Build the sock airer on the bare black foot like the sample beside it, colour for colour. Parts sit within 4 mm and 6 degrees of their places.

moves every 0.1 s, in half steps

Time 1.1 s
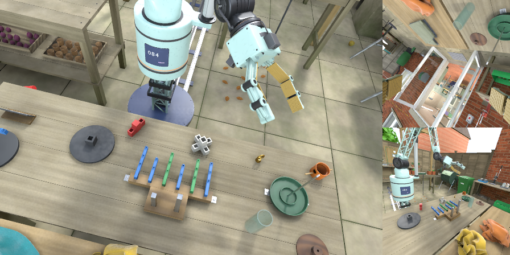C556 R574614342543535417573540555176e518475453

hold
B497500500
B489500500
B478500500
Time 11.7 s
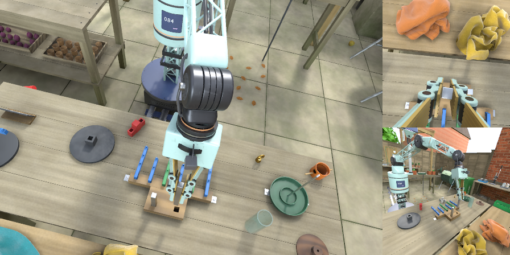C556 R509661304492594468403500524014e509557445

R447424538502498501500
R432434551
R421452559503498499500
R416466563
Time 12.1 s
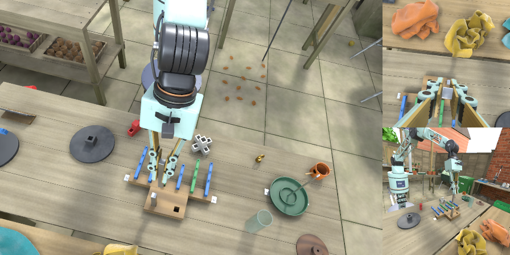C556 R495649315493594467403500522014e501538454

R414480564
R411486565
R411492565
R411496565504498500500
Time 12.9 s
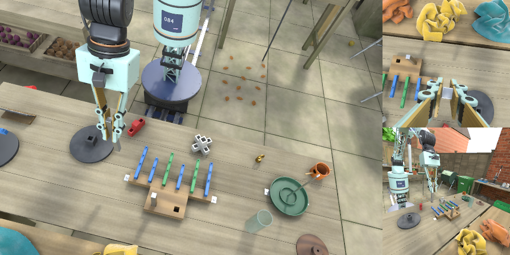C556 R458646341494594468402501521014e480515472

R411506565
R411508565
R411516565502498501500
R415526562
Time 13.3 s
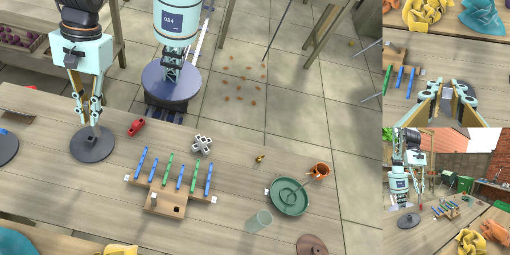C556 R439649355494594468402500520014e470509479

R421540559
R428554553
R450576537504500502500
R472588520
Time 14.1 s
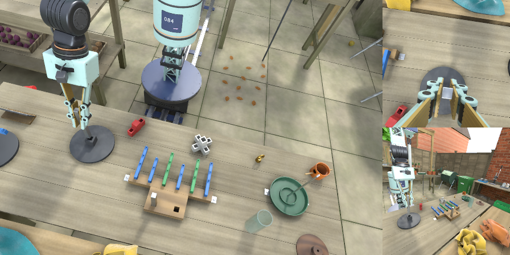C556 R425673364494595469402500519014e459516476

R500506500
hold
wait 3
R501498498
hold
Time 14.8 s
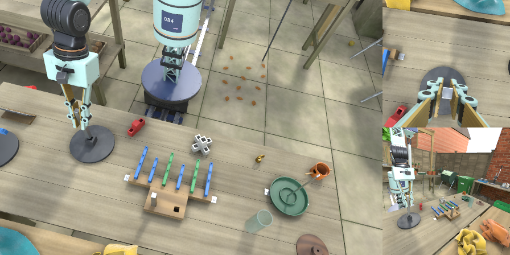C556 R425673364494595469402500519014e459516476

hold
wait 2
R499504502498498499500
R499508502
R499510502498498499500
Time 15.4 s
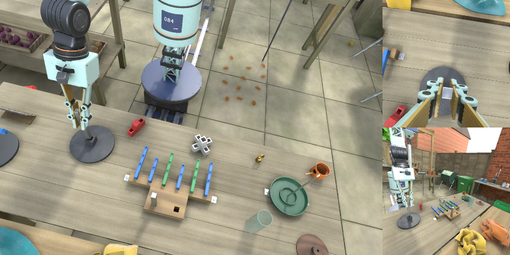C556 R425674364494595468402500519014e458517476

R502510501
R502510501
R502512501
R500512500
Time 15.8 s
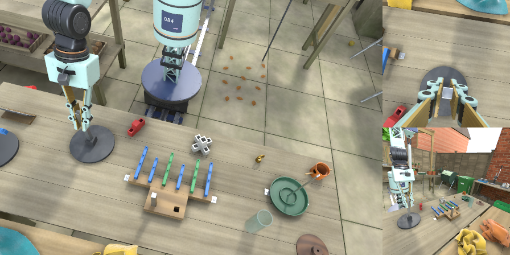C556 R426676365495595468402501518014e458517475

R498514499
R500512500
R499510502
R500510500
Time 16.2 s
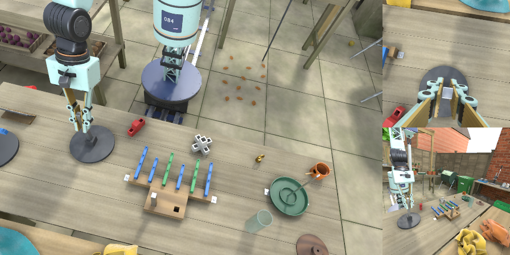C556 R426679365495595468402501518014e458519474

R500512500
R500514500
R499512502
R499510502
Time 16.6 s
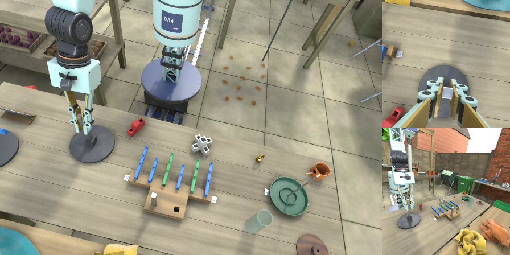C556 R426681365495595468402501518014e457520473

R500510500
R498510499
R498510499
hold
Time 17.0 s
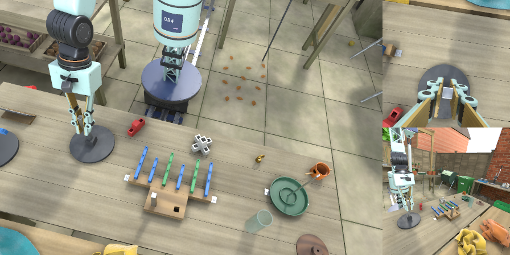C556 R426683365495595468402501518014e457521472

hold
hold
R500502500500500500523
hold
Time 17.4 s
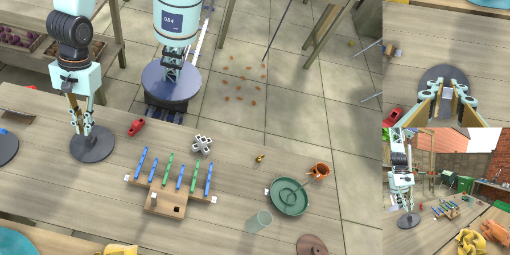C556 R425683365495595468402501518014e457522472

hold
hold
R500500500
hold
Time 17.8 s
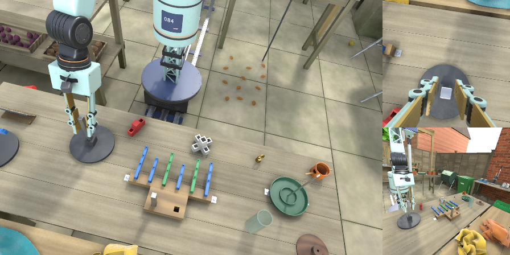C556 R425684365495595468402501518038e457522472

R501490503
R502474510
R503446517
R504420527
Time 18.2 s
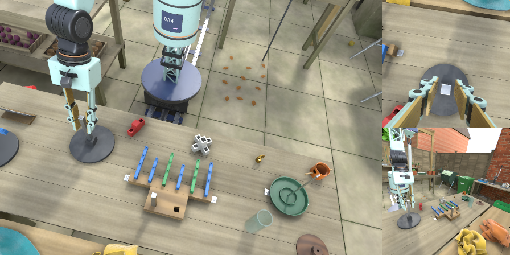C556 R426678366495594468402501518038e458517475

R520412531502498501500
R547422531502494501500
R578448524503490499500
R599476517503484499500
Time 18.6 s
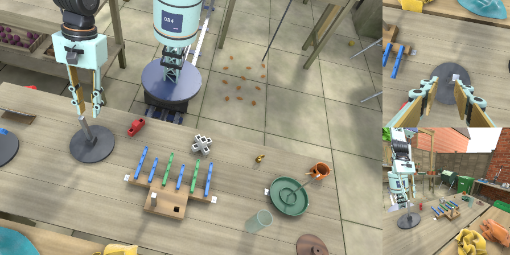C556 R435663372496594467401501514038e464505485

R612496510504480500503
R616510505504478500500
R616514505503476499505
R614516504501476498500
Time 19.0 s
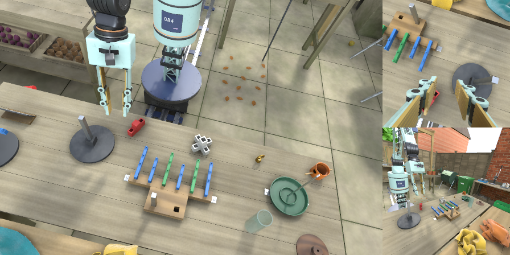C556 R455663374499595468400499502043e476502485

R614518506502476496503
R614520504504476497500
R614520502504476497503
R615522502501476498500
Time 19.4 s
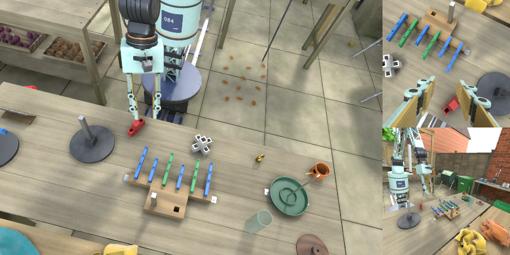C556 R482667375504595470402499483049e487502483

R613524503501478498503
R613526503501478498500
R613530499502476496500
R608536499502476496500
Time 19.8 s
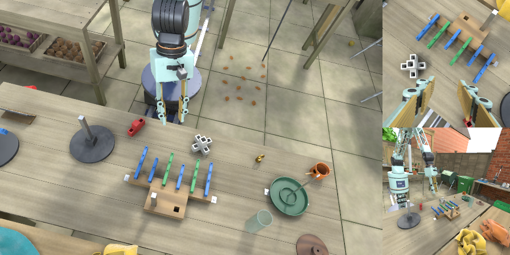C556 R505673376509595472406499467052e498505480

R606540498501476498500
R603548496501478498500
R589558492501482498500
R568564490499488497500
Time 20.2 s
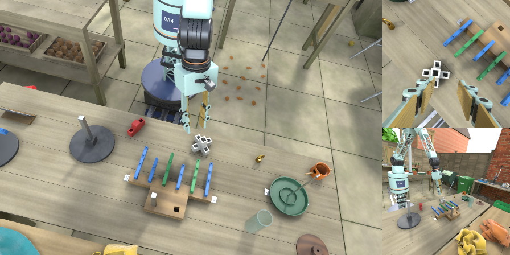C556 R526683375512596474412499453052e509512474

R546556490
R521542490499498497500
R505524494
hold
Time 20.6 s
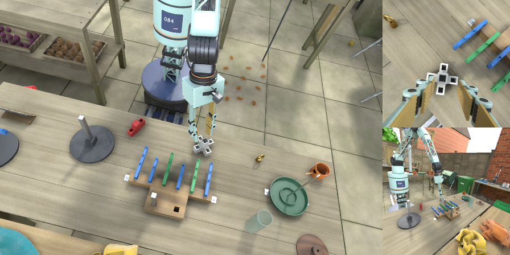C556 R532692374513596475413499451052e513519468

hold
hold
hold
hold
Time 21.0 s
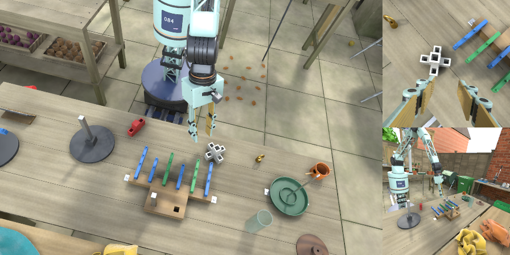C556 R532692374514596475413500451052e512519468

hold
R511488496
R524478488
R551482470498500499500
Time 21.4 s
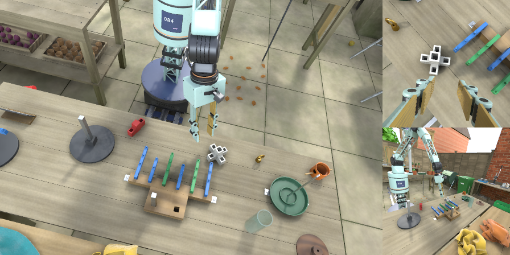C556 R534690373514596474413500451052e514518469

R570504455498498499500
R569540452
R553564457
R530568468
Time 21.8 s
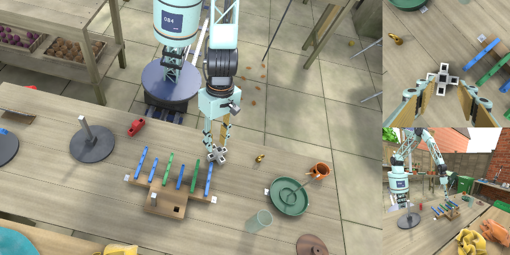C556 R547696364514596475413500450052e522528463

R515554479
R505530489
R502518496
R500518500496500498490
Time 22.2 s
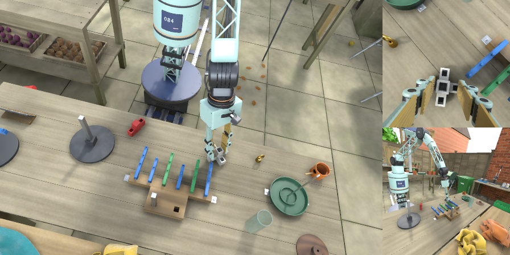C556 R549702361515596474413500450052e523533460

R500518500498500499490
R501518498500500500490
R503518499
R499518502500500500460
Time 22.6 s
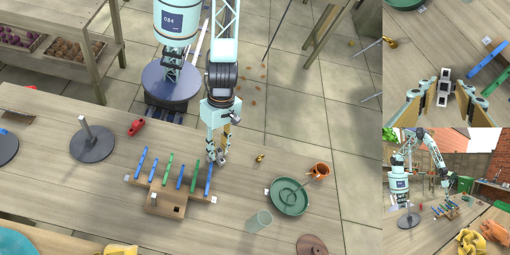C556 R550702360515595474413500450043e523533459

R499518502498500499490
R499518502500500500490
R500518500500500500490
R499516502500500500490
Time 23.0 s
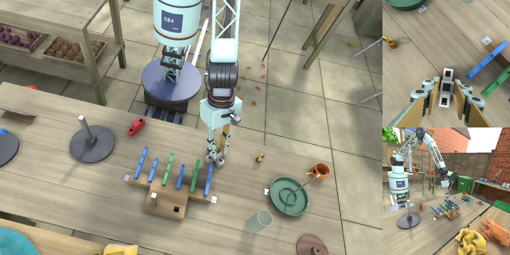C556 R550702361515595474413500450032e523533460

R499516502498500499490
R499516502500500500475
hold
hold
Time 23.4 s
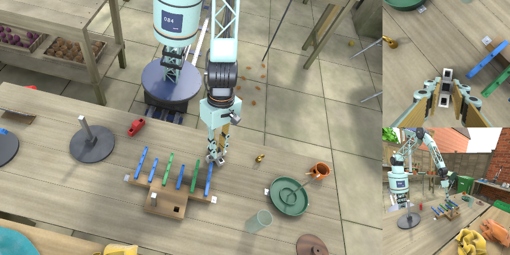C556 R550702361515595474413500450025e523533460

hold
R500506500
R500488500
R499468502
R499450502
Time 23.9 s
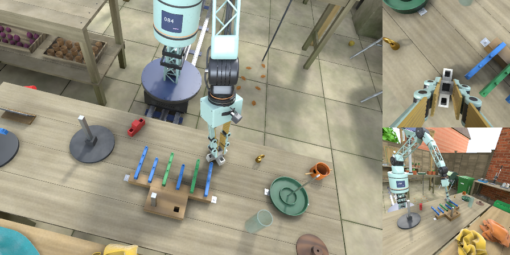C556 R550698361515595473413500450025e523531461

R499458502
R500482500
hold
hold
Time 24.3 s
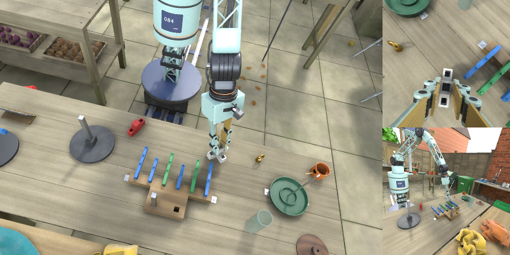C556 R550694361515595474413500450025e522528463

hold
R496480500
R489460499
R468438502500506500500
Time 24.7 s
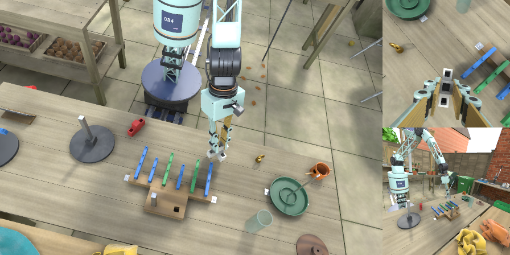C556 R548689361515595473413500450025e522525464

R445432501500510500500
R422432503500514500500
R408438505502518501500
R399452505502520501500
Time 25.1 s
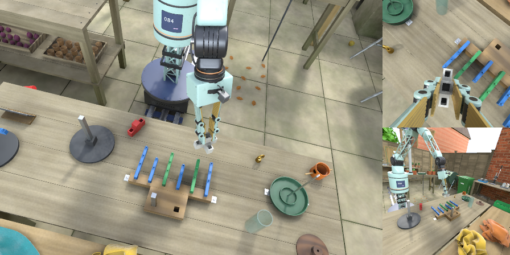C556 R532675361512595471408500460025e513516471

R394458505502520501500
R393464504502520501500
R393466504502520501500
R391470503501520503500
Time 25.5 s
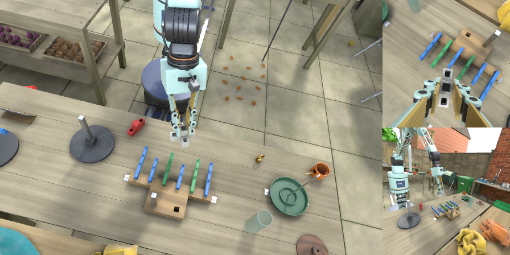C556 R509668362509595470404501474025e502510475

R390472505501520503500
R390472505501520503500
R390472505501520503500
R390476505501520503500
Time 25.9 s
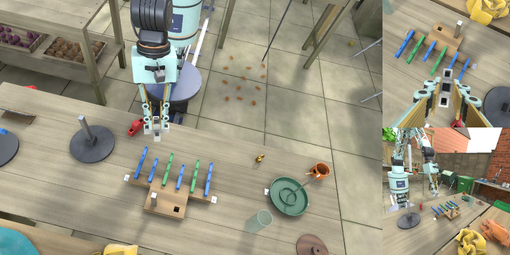C556 R489662363505595470401501486025e491506479

R390476505501522503500
R390472505499522502500
R391472503499520502500
R390472505499520502500
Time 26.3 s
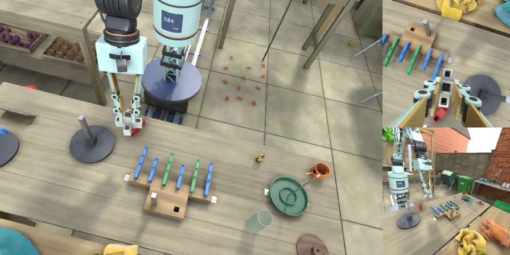C556 R463656364501595469400501502025e480504482

R390476505501520503500
R390478505501520503500
R391480503500520504500
R391484503500516504500
